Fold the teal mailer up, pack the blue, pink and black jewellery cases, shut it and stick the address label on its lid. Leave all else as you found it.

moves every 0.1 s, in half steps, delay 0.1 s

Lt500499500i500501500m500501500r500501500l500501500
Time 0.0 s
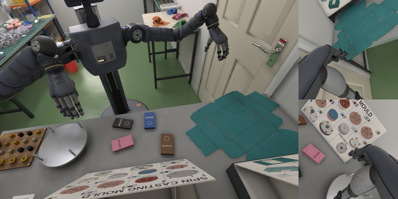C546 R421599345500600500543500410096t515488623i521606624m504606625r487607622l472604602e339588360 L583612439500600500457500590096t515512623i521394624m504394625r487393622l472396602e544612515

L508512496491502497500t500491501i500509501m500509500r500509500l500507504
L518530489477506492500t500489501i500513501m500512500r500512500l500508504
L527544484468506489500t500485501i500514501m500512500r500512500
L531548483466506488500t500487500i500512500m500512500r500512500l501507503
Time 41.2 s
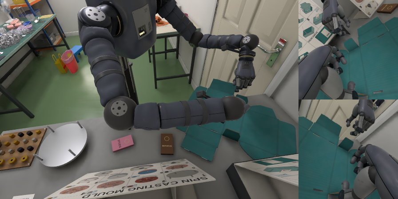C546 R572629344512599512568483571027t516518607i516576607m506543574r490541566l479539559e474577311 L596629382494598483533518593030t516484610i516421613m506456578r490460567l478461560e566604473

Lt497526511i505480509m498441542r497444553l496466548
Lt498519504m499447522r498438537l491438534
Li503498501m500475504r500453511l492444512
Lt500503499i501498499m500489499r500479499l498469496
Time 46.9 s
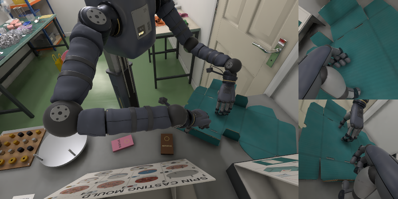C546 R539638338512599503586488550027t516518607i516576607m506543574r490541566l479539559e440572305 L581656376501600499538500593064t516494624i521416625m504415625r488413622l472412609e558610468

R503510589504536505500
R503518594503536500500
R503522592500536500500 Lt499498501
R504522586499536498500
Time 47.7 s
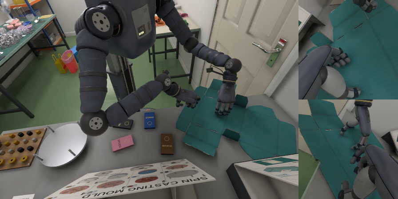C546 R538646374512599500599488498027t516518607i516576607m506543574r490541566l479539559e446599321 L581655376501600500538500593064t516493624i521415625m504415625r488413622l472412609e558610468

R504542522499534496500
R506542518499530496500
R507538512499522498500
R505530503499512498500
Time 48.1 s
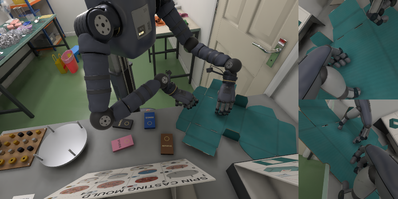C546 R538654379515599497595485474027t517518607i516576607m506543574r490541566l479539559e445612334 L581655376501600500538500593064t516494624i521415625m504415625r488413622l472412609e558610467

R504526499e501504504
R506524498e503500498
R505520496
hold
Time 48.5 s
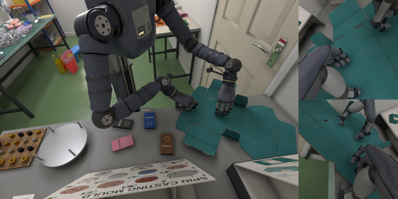C546 R539659379516599495594484471027t516518607i516576607m506543574r490541566l479539559e445614337 L581655376501600500538500593064t516494625i521416625m504415625r488413622l472412609e558610468

Lt499498500
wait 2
R509504495 L501534507
R512504493 L499534508
R514504492
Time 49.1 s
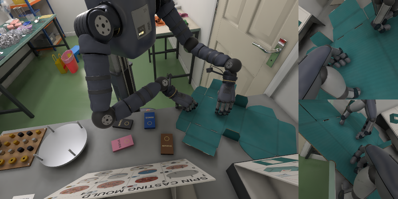C546 R539660379515599495594484471027t516518607i516576607m506543574r490541566l479539559e445614337 L581656376501600499538500593064t516494624i521415625m504415625r488413622l472412609e558610468

R514504492 L497534510
R512504493t499500500
R512504493 L496534511
R512500493
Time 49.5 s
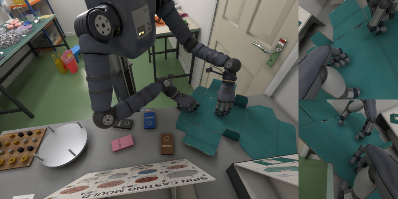C546 R541660378515599496594484471028t516517607i516576607m506543574r490541566l479539559e446614337 L580656376501600499538500593064t515493624i520415625m504414625r488413622l472412609e558610468

R511496491
R511490494t499502499
R511486494t499503498
R512484493
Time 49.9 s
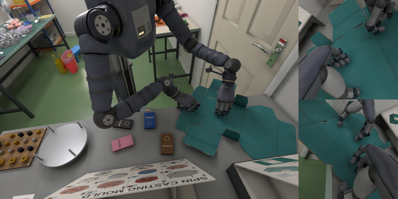C546 R541658378515599496594484471029t517515608i516576607m506543574r490541566l479539559e447614337 L580656376501600499537500593063t514493624i520415625m504414625r488413622l472412609e558610468

R512484493t498504497
hold
Rt498505497
Rt498505497
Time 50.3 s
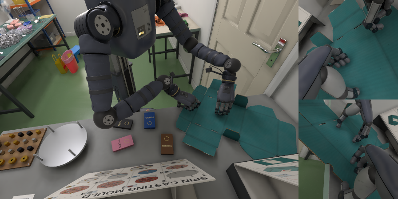C546 R541656378515599496594484471029t517516607i516576607m506543574r490541566l479539559e447613336 L580656376502600499537500593063t514493624i520415625m504414625r488413622l472412609e558610468

R512498493500500500500t498505497
Rt498505497
R512496493
hold
R515490493500500500500t499505496
R518482491500500503500
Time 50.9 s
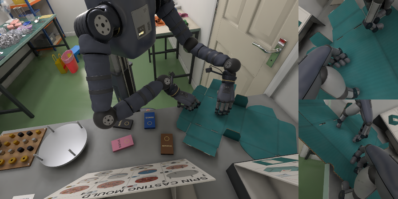C546 R541656378515599496594485471028t516517607i516576607m506543574r490541566l479539559e447613336 L580656376502600499537500593063t514493624i520415625m504414625r488413622l472412609e558610468

R520476490500500503500
R515480493501500504500t500498501
R514480492502504503500t501495502
R513482490502506506500
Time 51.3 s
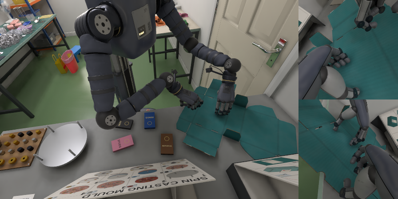C546 R544652376513599496595486471022t515523604i516576607m506543574r490541566l479539559e451612335 L580656376501600499537500593063t514493624i520415625m504414625r488413622l472412609e558610468

R516484488501506504500t501497501
R519486488501508502500
R519488488501508502500
R519488485501508502500
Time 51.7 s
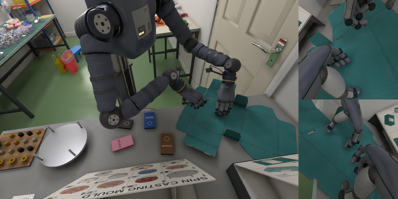C546 R547647374511599496593489465027t516518606i516576607m506543574r490541566l479539559e454612336 L580656376501600499537500593063t514493624i520415625m504414625r488413622l472412609e558610468

R522488483500508500500e520496497
R526490482499508498500
R526492482499508498500 L499534508
R525492483498508497500
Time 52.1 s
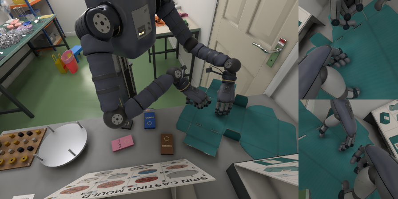C546 R551645371511599496591489460027t516518606i516576607m506543574r490541566l479539559e458612336 L580656376501600499537500593063t514493624i520415625m504414625r488413622l472412609e558611468

R526496482496508495500 L501534507
R526498482498508494500
R526502482498508494500 L501534507
R526506482496508495500 L502534506
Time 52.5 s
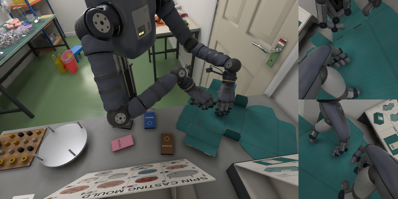C546 R556643367514599493588485455027t516518606i516576607m506543574r490541566l479539559e461612337 L580656376501600499538500593063t514493624i520415625m504415625r488413622l472412609e558610468

R526508482496508495500
R526510482498508494500 L502534506
R525516483498506494500
R523520484495504494500
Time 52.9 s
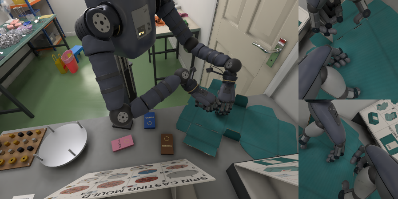C546 R561644364517598490584480450027t516518606i516576607m506543574r490541566l479539559e463613338 L581656376501600499538500593064t515494624i521415625m504415625r488413622l472412609e558610468

R520522487496502495500e503498500
R517522489496500495500
R517522489496500495500
R511518494
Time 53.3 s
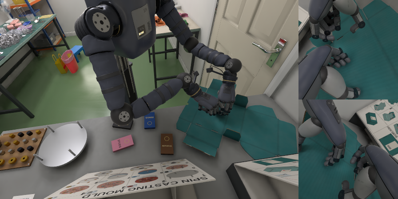C546 R565648361522597486582474449027t516518606i516576607m506543574r490541566l479539559e464613339 L581656376501600499538500593064t515494624i521415625m504415625r488413622l472412609e558610467

R488500507502498503500
R462486522507492509500
R447486526505482509500
R442492523502474506500e450482463
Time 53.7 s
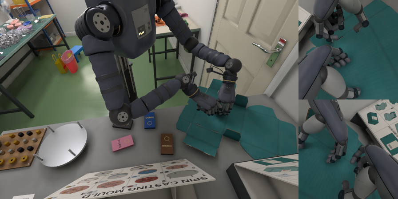C546 R561648363520597489584477451027t516518606i516576607m506543574r490541566l479539559e462613339 L581656376501600499538500593064t515494624i521415625m504415625r488413622l472412609e558610467

R437506511501468502500e436472451
R437516494500466500500
R434512471502468499500
R436504451500468497500
